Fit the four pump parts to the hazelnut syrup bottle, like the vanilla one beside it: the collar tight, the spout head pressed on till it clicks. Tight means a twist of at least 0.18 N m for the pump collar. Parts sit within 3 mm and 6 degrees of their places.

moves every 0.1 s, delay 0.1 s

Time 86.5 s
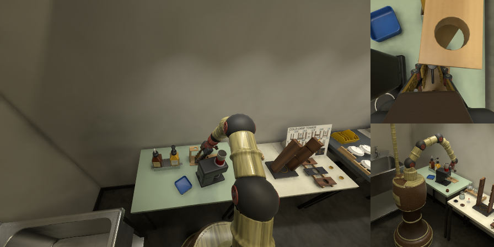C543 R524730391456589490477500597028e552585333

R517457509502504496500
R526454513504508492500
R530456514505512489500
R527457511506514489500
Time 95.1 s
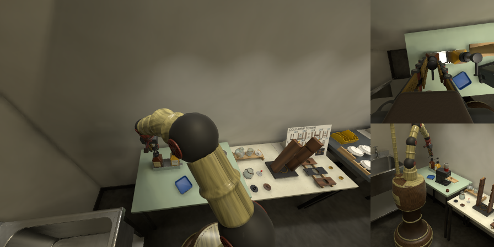C543 R449678379499597525600500505027e507553293

R501498499497500500500
R501497500494500500500
R502497502490500500500
R502497503488500500500
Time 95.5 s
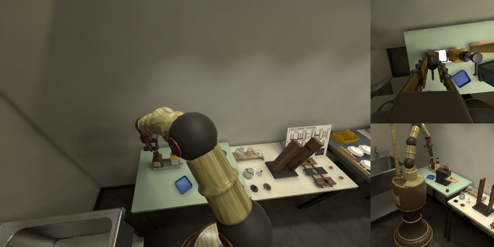C543 R449678379499598520600500505027e507554295

R501498502488500500500
R501497502489500500500
R501497500492500500500
R502497500494500500500
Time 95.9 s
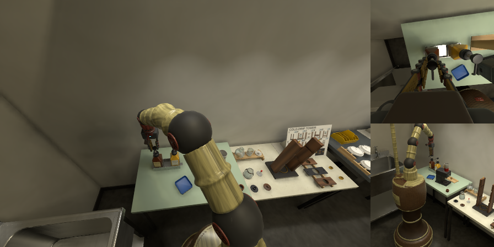C543 R449678380500600504600500505027e506558301

hold
hold
hold
hold
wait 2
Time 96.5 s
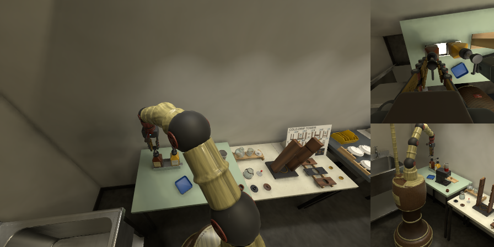C543 R449678380500600500600500505027e505560304

hold
R501501499
R500503499
R500505499
R501507499
R502509499
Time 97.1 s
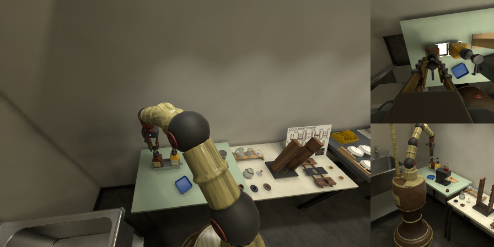C543 R448678381500600500600500505027e505560305

R502510498
hold
hold
R502505498
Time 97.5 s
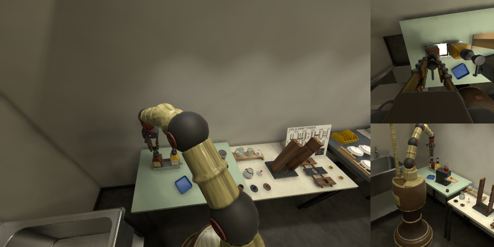C543 R448680381500600500600500505027e504561306

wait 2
R502502498
R502499498499500500523
R502498498
hold
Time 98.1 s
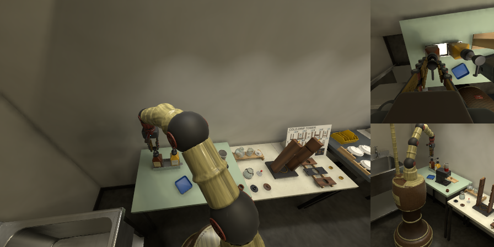C543 R448680381500600500600500505027e504561305

hold
hold
hold
hold
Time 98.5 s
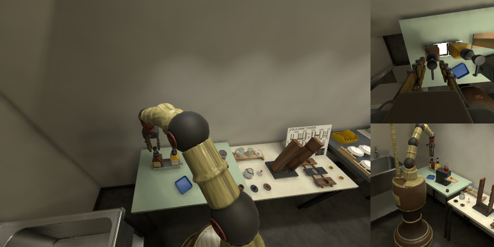C543 R449680380500600499600500505046e505561305

hold
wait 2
R501489499
R501479498
R503466496502500501500
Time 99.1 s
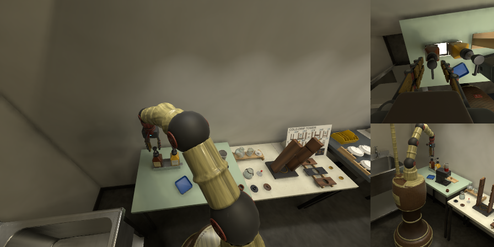C543 R449679380500600499600500505050e505561305

R507459491503500502500
R512454484505500503500
R516455478506500504500
R517461477507500505500
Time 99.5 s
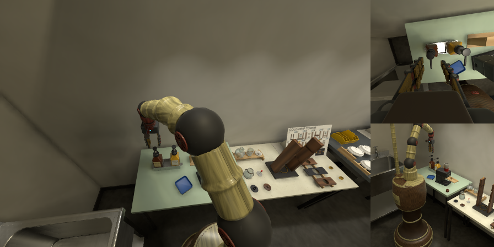C543 R452662376497600505600503505050e511552296

R515468479506500505500
R511479485504500503500
R507486491502500501500
R504493496
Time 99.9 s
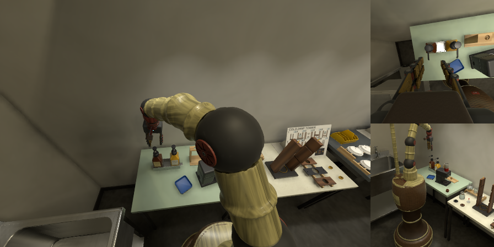C543 R456651370490599513599509506050e520542283

R502496498500500500500
hold
hold
hold
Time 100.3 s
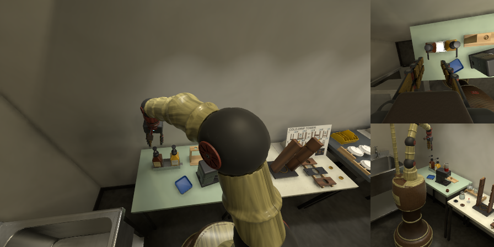C543 R457650369490599513599509506050e522541281

hold
hold
hold
R501498499
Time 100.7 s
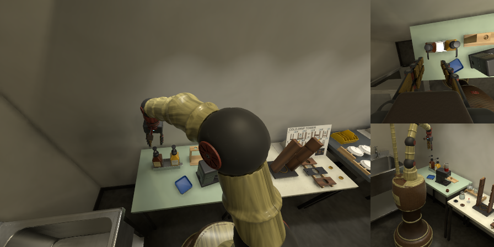C543 R457650369490599513599509506050e522541281

hold
hold
hold
hold
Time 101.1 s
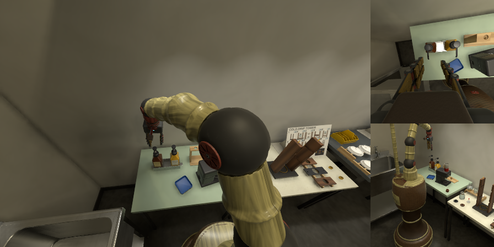C543 R457650369491599513599509506050e522541281

done
